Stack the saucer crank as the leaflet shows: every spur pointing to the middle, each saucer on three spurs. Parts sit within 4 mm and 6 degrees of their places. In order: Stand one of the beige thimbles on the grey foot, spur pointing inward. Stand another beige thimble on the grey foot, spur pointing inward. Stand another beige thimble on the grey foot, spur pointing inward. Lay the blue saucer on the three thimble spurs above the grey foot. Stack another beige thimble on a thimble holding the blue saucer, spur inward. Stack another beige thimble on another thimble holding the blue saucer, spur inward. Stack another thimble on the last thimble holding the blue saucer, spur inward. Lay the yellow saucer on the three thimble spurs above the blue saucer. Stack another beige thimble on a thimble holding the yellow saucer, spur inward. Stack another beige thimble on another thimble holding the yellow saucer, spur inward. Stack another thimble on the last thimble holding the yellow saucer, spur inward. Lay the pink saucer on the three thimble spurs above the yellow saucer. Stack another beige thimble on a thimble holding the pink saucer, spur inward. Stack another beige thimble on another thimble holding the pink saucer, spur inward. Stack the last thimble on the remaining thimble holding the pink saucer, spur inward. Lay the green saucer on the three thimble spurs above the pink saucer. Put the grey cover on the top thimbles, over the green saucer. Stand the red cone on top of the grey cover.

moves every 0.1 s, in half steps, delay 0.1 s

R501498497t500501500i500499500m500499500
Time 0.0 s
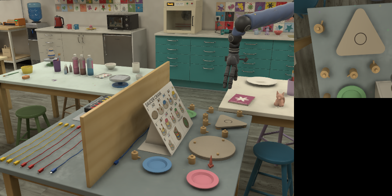C520 R627636688500600499451499413152t500408677i515590678m485590678e731531718

R507508501500502500500t500509500i500491500m500491500
R517524507500508500500t500512500i500488500m500488500
R532548517500514500500t500511499i500489499m500489499
R545572526500520500500t500508499i500490499m500490499e537556530
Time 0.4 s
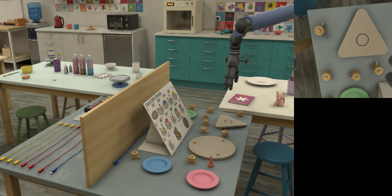C520 R629640689500600499448499415138t500419677i515579679m485579679e732533719

R556590533502526499500t500506500i500489500m500489500e546566535
R560598536503528501500t500506500i500488500m500488500e553574535
R558598532501526502500t500506500i500488500m500488500e554578533
R554594530500524500500t500507500i500488500m500488500e549574528
